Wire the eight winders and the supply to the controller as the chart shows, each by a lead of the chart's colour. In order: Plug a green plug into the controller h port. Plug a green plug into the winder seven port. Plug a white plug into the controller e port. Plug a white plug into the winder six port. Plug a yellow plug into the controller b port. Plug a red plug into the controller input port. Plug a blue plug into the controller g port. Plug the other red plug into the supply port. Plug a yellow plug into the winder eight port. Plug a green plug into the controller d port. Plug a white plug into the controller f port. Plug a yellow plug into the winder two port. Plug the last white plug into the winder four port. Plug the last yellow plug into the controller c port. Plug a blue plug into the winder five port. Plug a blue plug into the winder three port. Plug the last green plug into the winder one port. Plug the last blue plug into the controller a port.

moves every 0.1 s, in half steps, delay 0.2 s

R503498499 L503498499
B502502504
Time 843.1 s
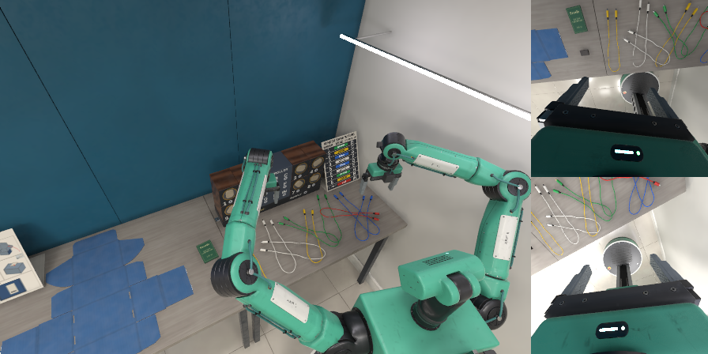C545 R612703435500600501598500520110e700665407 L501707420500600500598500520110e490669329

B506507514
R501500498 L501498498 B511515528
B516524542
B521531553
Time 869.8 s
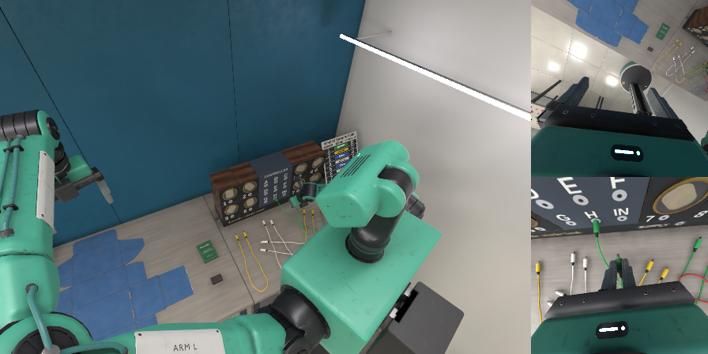C545 R545794496473587542584501554011e645719444 L407627342500600500570500571110e447589260

R572530560502510501500e515480505
R541528563503508499500e490496509
R510526561
R490516547500502500500
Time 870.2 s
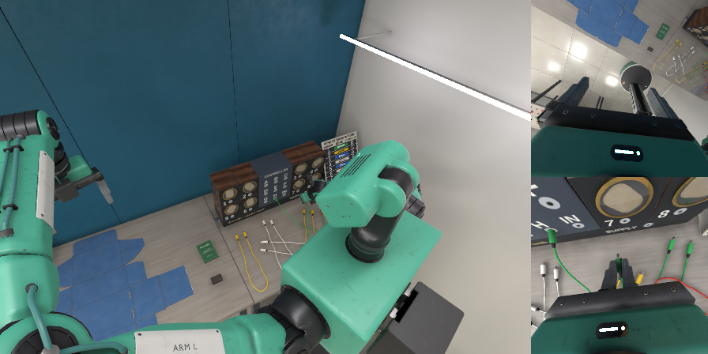C545 R559801509476586544588500548011e648715445 L407627342500600500570500571110e447589260

R487506531
R491498514
hold
hold
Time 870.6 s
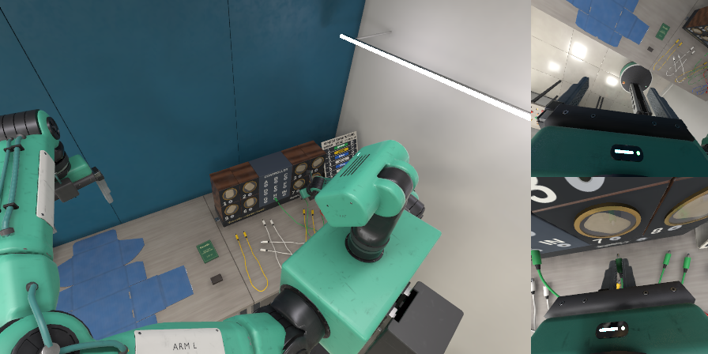C545 R557803517476587544588500547011e643718446 L406628342500600500570500571110e447589260

hold
hold
hold
R500498500
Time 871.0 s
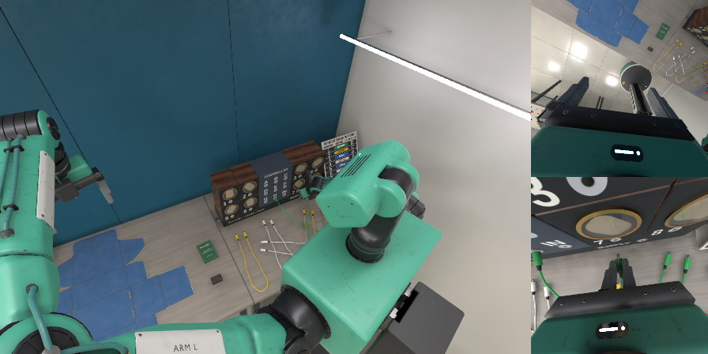C545 R557803517476587544588500547011e643718446 L407627342500600500570500571110e447589260

R494500511
R488500521
R488498523500502500500
R489496519
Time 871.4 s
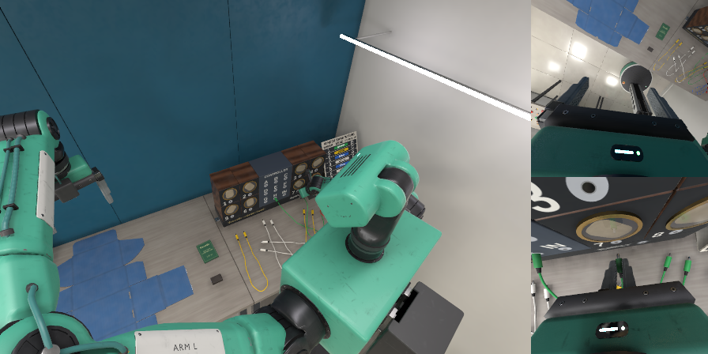C545 R556804519476587544588500547011e640718447 L407627342500600500570500571110e447589260

R490498516
R493498514
R493498513
R493498513
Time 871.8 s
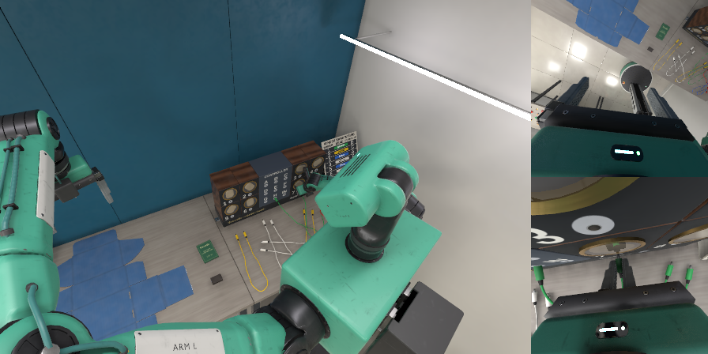C545 R554804523477587544588500547011e637719448 L406627342500600500570500571110e447589260

R492498516
R491498518
hold
R496498511
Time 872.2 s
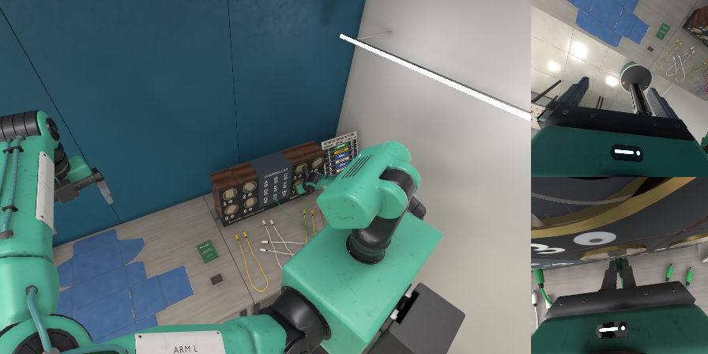C545 R553804524477587543588500547011e635720449 L407627342500600500570500571110e447589260

R498498506
R501498503
R503498499
R503498497
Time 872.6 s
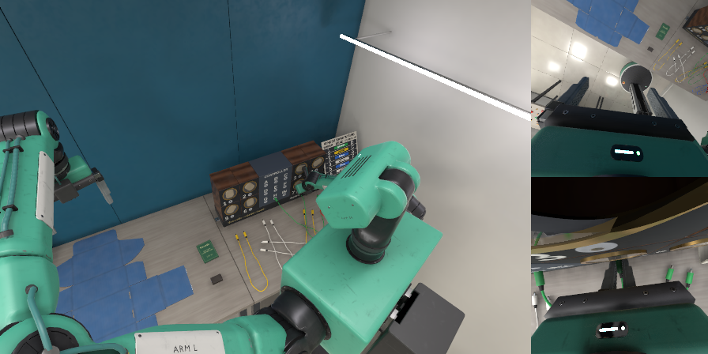C545 R553804524477587543588500547011e635720449 L406627342500600500570500571110e447589260

hold
hold
R501496496
hold
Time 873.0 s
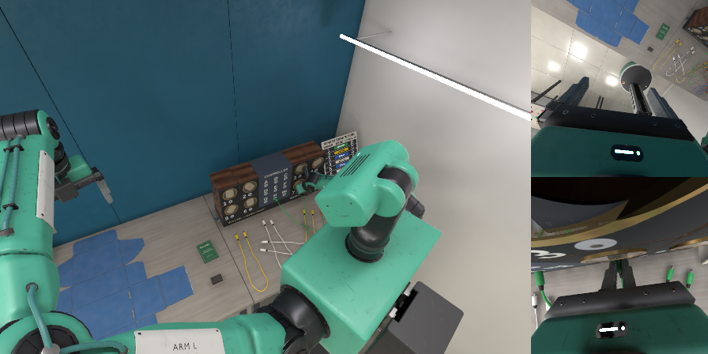C545 R553804524476587544588500547011e636720449 L406627342500600500570500571110e447589260

R501498496500500500515
hold
hold
R501496498
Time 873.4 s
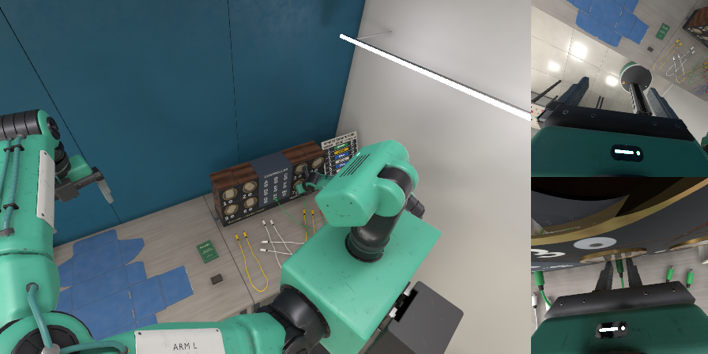C545 R553804524477587544588500547026e636720448 L406627342500600500570500571110e447589260

R505486493
R508468484
R505450468
R495436447
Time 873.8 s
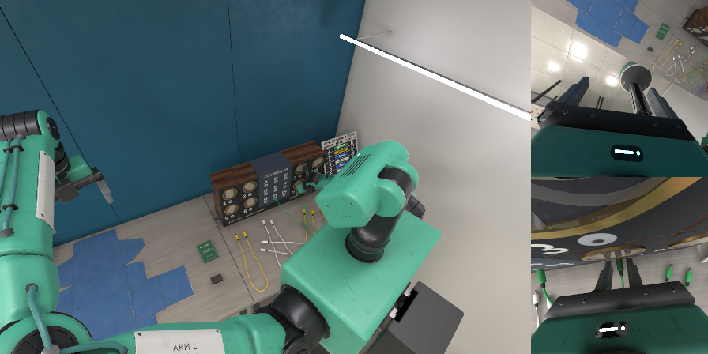C545 R554801523477587544588500547026e638718448 L406628342500600500570500571110e447589260

R475442434500502500500
R451464428
R432484429502504501500
R427496432e455538490
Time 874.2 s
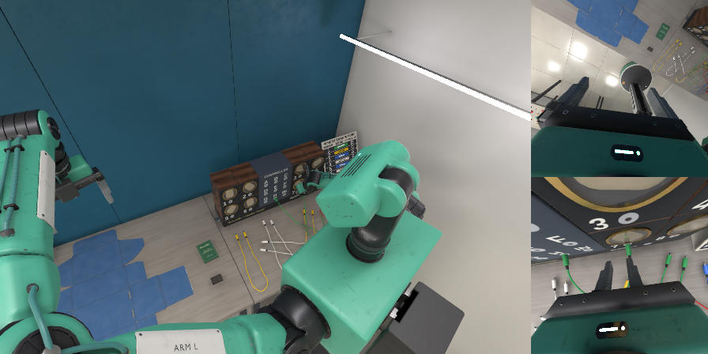C545 R549790511477587544589500546026e643716448 L407627342500600500570500571110e447589260

R425498431500504500500
R425498431500504500500
R425500429
R425500431500502500500
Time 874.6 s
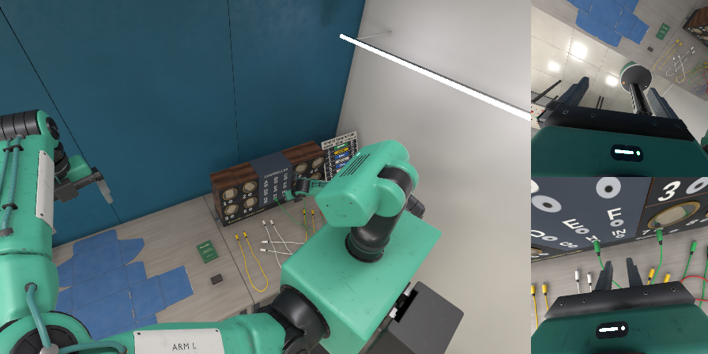C545 R533790497478586546590500543026e633725445 L406628342500600499570500571110e447589260

R432508435500504500500
R439520444e442536479
R457528459e455526484
R480528480e472516488
